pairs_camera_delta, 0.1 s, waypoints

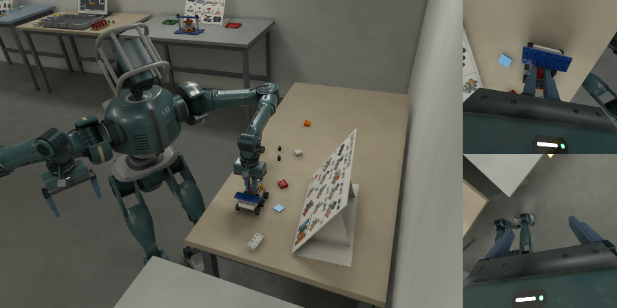R -445 141 1057, 7 81 58, -81 38 -44, 110. L 74 130 1365, 8 81 58, -91 -18 37, 14. Base. Camera 996, -7 -81 -58

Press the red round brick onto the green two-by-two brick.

R: position x=+0 y=+1 z=+0 | L: position x=+0 y=+1 z=+1 rotation rx=+0.1 ry=+0.0 rz=+0.1 grip=-14 | base forward=+0 left=+0 turn_left=+0.0
